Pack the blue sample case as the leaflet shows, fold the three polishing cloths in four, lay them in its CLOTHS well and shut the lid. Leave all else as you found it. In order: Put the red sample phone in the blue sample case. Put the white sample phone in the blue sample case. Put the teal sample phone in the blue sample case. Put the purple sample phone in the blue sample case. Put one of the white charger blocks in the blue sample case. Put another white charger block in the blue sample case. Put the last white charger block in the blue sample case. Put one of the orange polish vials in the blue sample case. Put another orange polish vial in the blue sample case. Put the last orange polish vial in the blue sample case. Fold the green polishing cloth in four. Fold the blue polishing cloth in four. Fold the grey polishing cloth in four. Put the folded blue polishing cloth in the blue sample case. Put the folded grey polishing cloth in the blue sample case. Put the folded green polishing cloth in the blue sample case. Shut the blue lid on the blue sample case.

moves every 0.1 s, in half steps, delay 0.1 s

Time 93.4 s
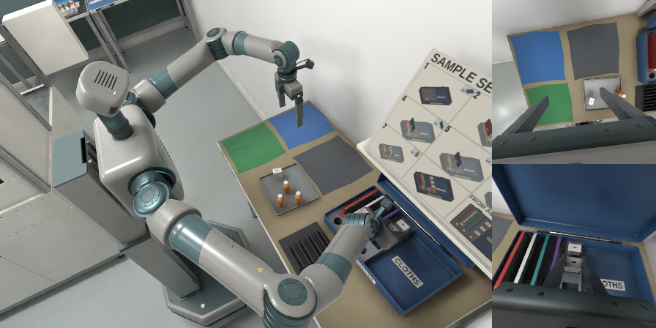C550 R581748364558576529545500411039e489661288 L507704473500600500540500408128e443645529

R498512500
R498512500
R498510502
R498510502
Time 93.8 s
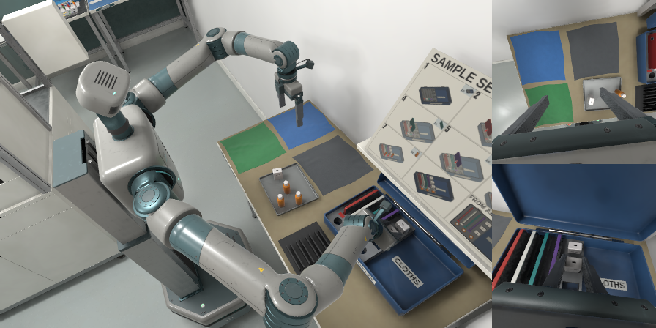C550 R581751364558576529545500411039e489662288 L507704473500600500540500408128e443645529

R496510502
R496512500
R496510500
R498510500
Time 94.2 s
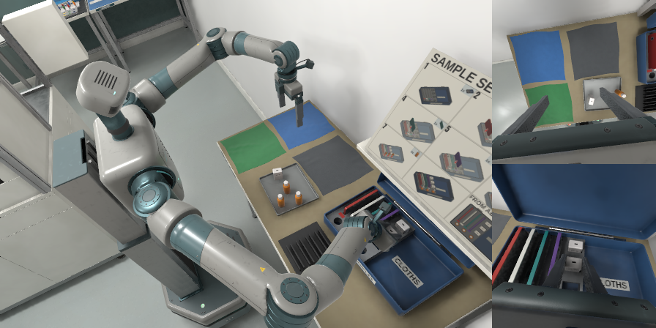C550 R581753364558576529545500411039e490664289 L507704473500600500540500408128e443645529

R498510502
R498508502
R496506502
R496504500
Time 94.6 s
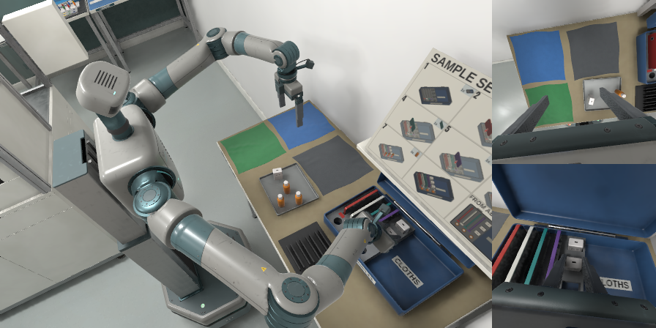C550 R581755364558576529545500411039e490665289 L507704473500600500540500408128e443645529

R496506500
hold
R498498500500500500500
hold
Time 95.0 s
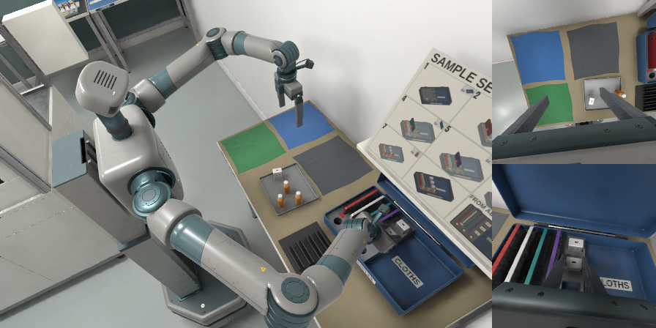C550 R581755364558576529545500411039e490665289 L507703473500600500540500408128e443645529

hold
hold
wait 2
R496498502500500500510
R496498502500500502505
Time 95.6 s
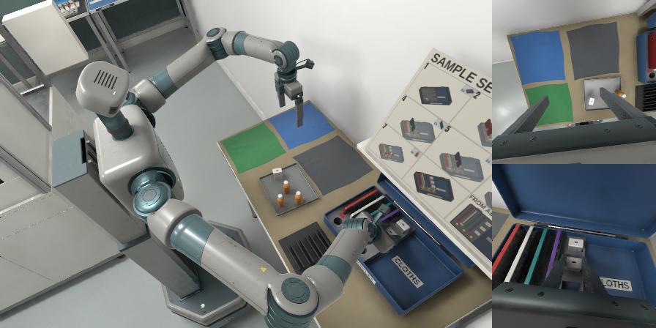C550 R581755364558576529545500411039e490665289 L507704473500600500540500408128e443645529

hold
R498498500
hold
hold
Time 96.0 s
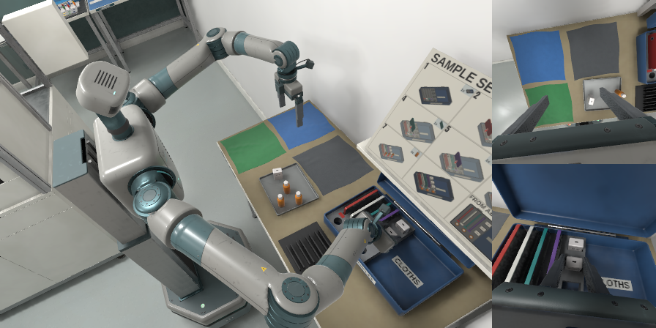C550 R581755364557577529545500411044e490665289 L507704473500600500540500408128e443645529

R494486500
R490470497
R482448495
R470434492500500500506
R450430495
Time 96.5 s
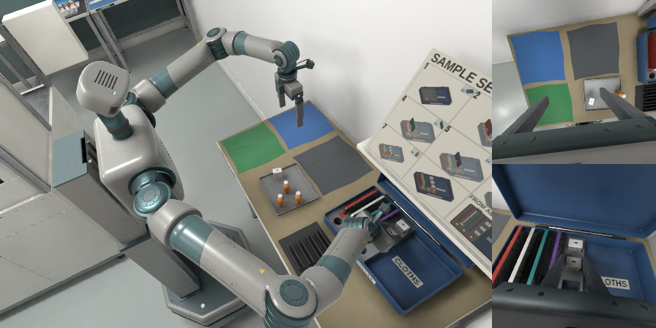C550 R580752364557577529545500411044e489663287 L508704473500600500540500408128e443645529

R426436500500498500509
R411448516500494500500
R404460531500488500500e469490470
R409474557500478500500e487490487
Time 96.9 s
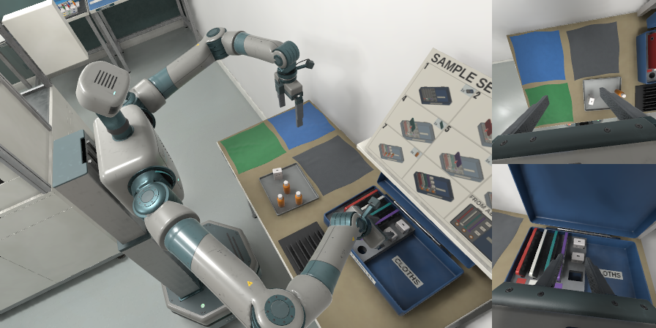C550 R570741363557576530546500411054e482661280 L507703473500600500540500408128e443645529

R416484578500468500500e502490502
R423488592500462500500
R425490596500458502500
R425492598500458502500
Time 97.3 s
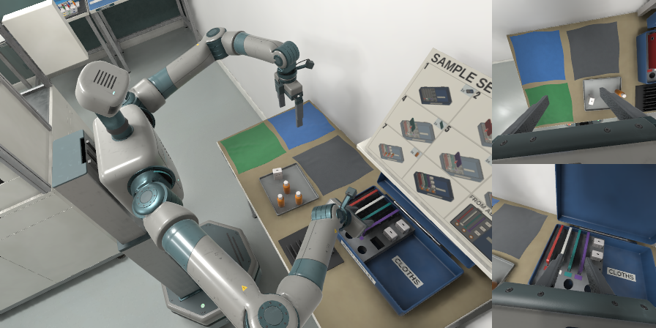C550 R555737375552576538559500419054e480659278 L507704473500600500540500408128e443645529

R425492598500458500500
R423492598500458500500e536486540
R423492596500458500500e538484544
R419492596500458500500e538484544
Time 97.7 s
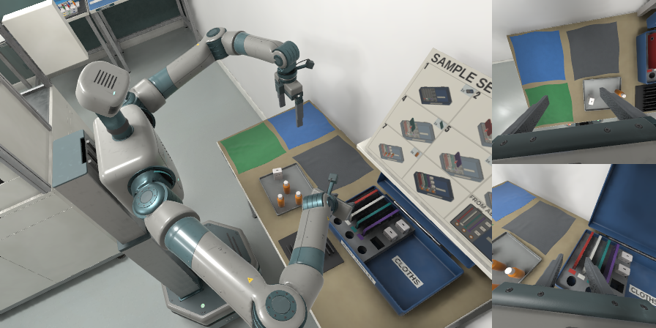C550 R543736391541577549577500436054e485658283 L507703473500600500540500408128e443645529

R415496592500460500500e538488546
R409498590502462500500e538488548
R405500587502464502500e539494554
R404500585500466502500e541496558
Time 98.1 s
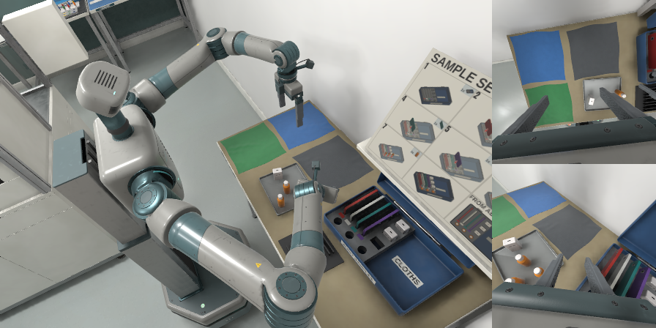C550 R529736407528577558590500457054e491656290 L508703473500600500540500408128e443645529

R402500585500466500500e541500560
R402500585500466500500e543498566
R402502583500466500500e544494574
R402500585500466500500
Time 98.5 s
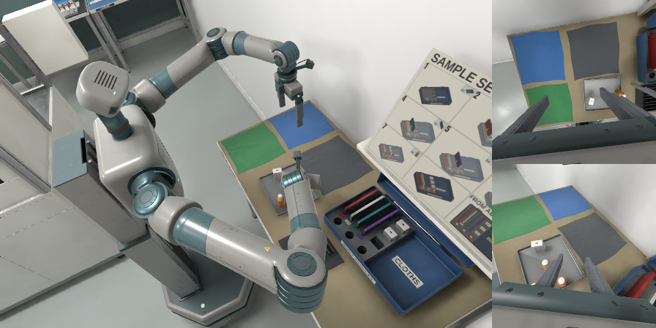C550 R513736421516577562597500475054e497655300 L507704473500600500540500408128e443645529

R402502583500466500500
R404504583500466500500
R410508580502468500500
R429524566502476500500
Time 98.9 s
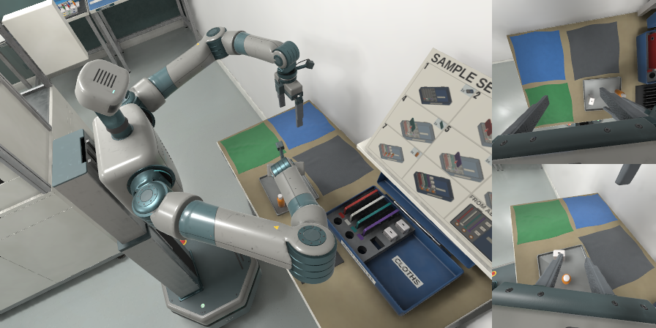C550 R496737436503577564600500495054e505655314 L507704473500600500540500408128e443645529

R451540550500484500500
R474544533500492500500
R489540519
R495526510e505518518
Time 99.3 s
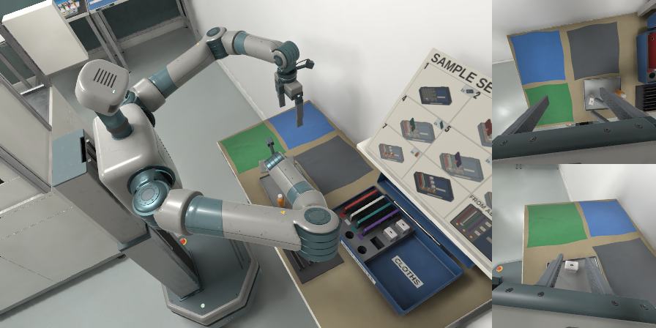C550 R487742445496577564600500507054e509660325 L507704473500600500540500408128e443645529

hold
hold
hold
hold
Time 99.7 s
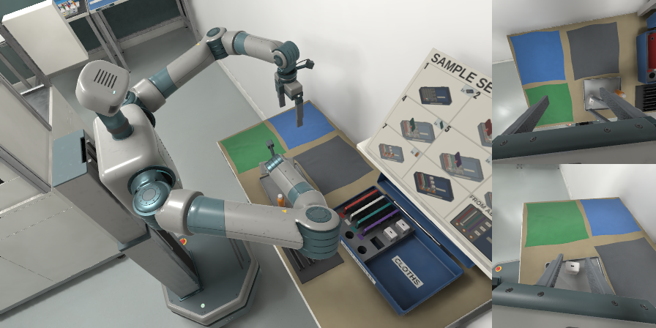C550 R487746447495577564600500507054e510662327 L507703473500600500540500408128e443645529

R496504502
R496510502
R496522502
R496530502
R496536502
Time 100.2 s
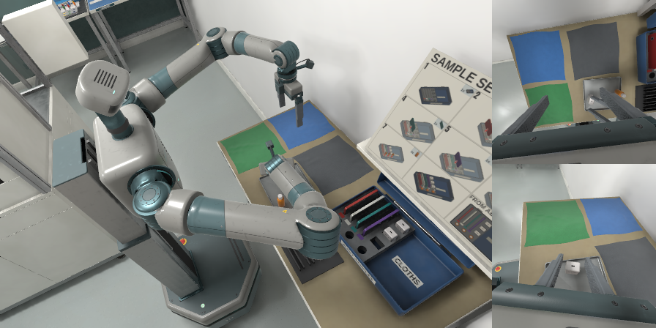C550 R487748447495577564600500507054e510664328 L507704473500600500540500408128e443645529

R498538502
R498532502
R498524500
hold
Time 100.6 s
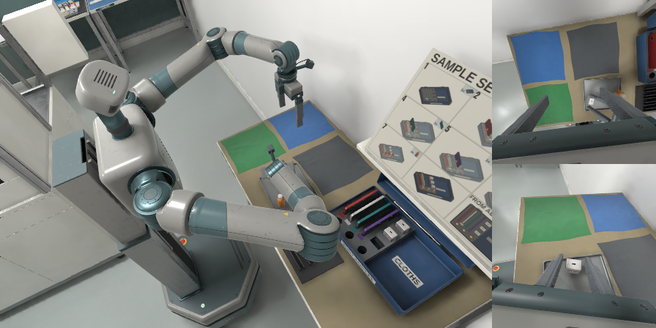C550 R486754447495577564600500507054e510669328 L507704473500600500540500408128e443645529

hold
R498500500
hold
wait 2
R496498500500500500460
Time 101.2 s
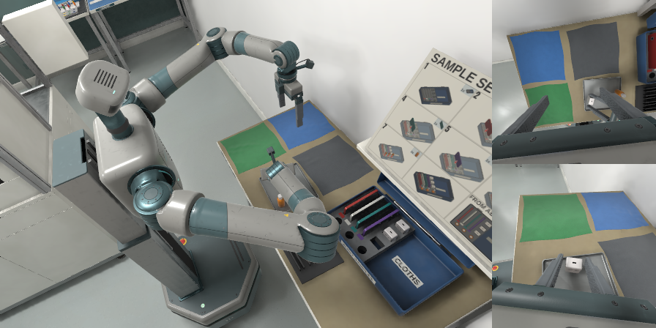C550 R487756447495577564600500507054e509671328 L507704473500600500540500408128e443645529

R496498500500500500460
R496498500500500500461
hold
R498498502
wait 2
R498486500
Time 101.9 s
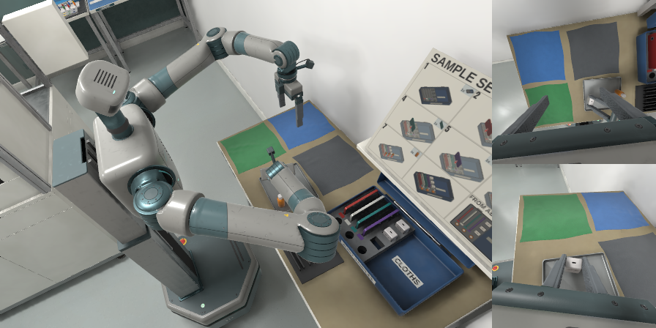C550 R486756447495577564600500507039e509671328 L507704473500600500540500408128e443645529

R498470500
R498446500
R496426500e504436498
R496406502e500418500
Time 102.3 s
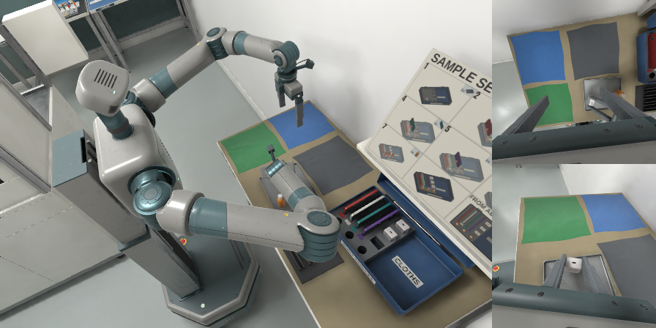C550 R487752447495577564600500507039e510668328 L507704473500600500540500408128e443645529

R500396498e496406494
R515408485500508500500
R536428468500518500500
R557462445500528500500
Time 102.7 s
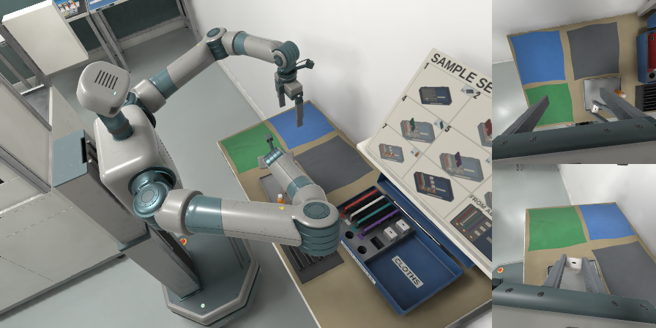C550 R488736446496577564600500506039e509654326 L508703473500600500540500408128e443645529

R574484430500536500500
R582496422500540500500
R586500420500542500500e466510424
R586500418500542500500
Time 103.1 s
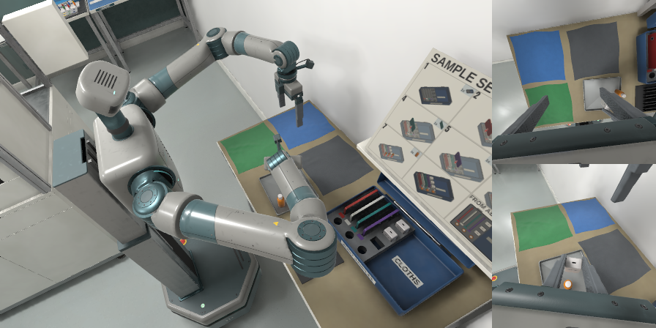C550 R499731436508576564599500487039e504654312 L507704473500600500540500408128e443645529

R586500418500542500500
R586500418498542500500
R586500416498542500500
R586500416500542498500
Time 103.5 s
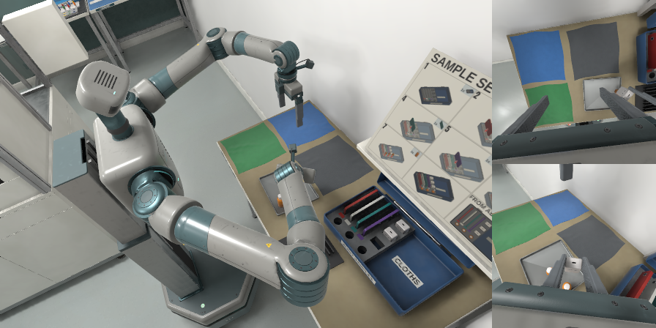C550 R514732422523577560593501463039e497655300 L507704473500600500540500408128e443645529

R586500416500542498500e470510458
R586500416500542498500e474508467
R586498416500542500500e476502469
R584500414498542500500
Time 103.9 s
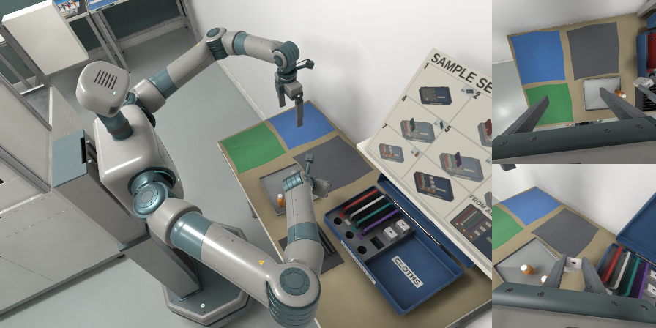C550 R530732407538576552581500441039e492657291 L507704473500600500540500408128e443645529

R581500412498540500500
R575500408498532498500
R571502401500526498500
R569502399500522498500e468502466
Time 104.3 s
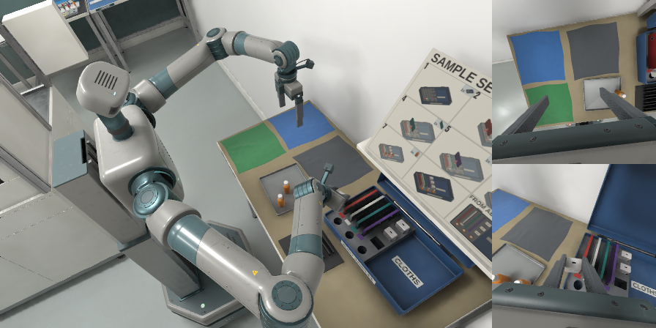C550 R545732392548577542565500424039e487658285 L508704473500600500540500408128e443645529

R567500399500522500500
R567500399500520500500
R567502399500520500500
R565506401500520498500
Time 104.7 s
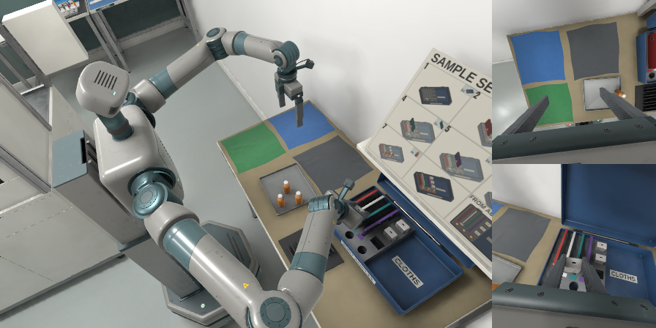C550 R557733375553577536555501417039e481659279 L507703473500600500540500408128e443645529

R559512411498518498500
R541532438
R526552467498506500500e511510511
R511556489e517510515
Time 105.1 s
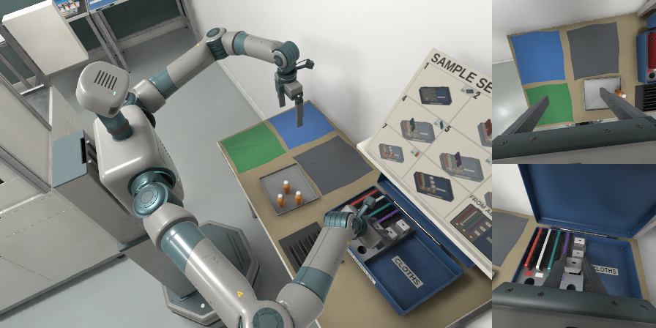C550 R568736360557577530547500412039e477661276 L507703473500600500540500408128e443645529

R502546498500502500500e517508515
R498526502
hold
hold
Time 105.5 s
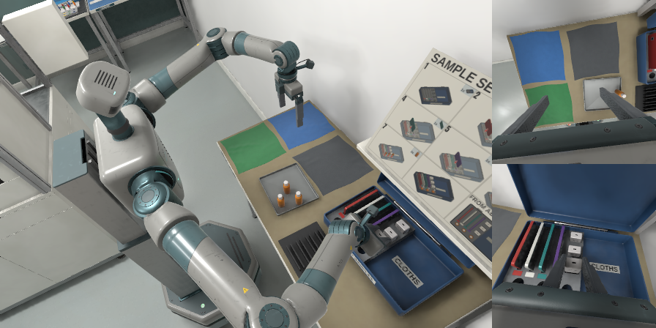C550 R569745358557577529545500411039e479662277 L508704473500600500540500408128e443645529

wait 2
R498498500
hold
R498502500
R498504500
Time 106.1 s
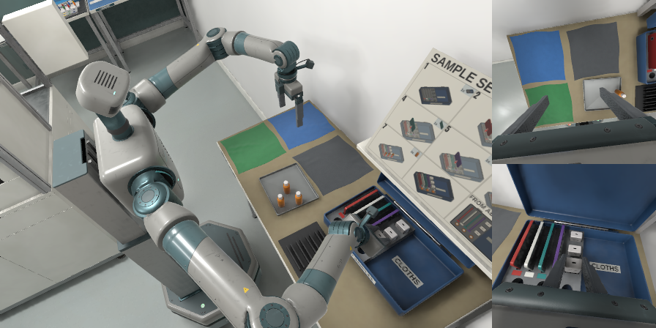C550 R569745358557577529545500411039e479662277 L507704473500600500540500408128e443645529

R498506502
R498508502
R498510502
R498510502
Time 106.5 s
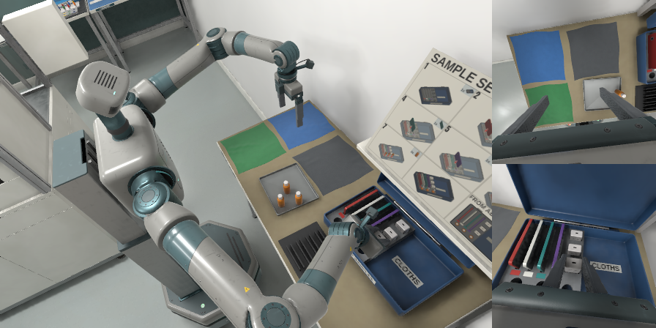C550 R569747358557577529545500411039e480663278 L507704473500600500540500408128e443645529

R498510502
R498510500
R498512500
R496512500
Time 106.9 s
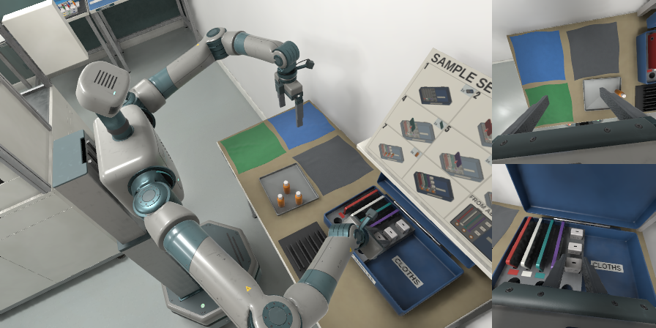C550 R570749358557577529545500411039e480664278 L507704473500600500540500408128e443645529

R496512502
R498510502
R498510502
R498512500
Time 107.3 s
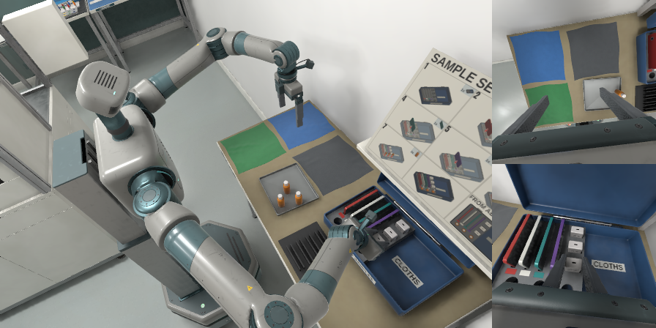C550 R570752358557577529545500411039e481665279 L507704473500600500540500408128e443645529

R496512500
R496510500
R496510502
R498510502
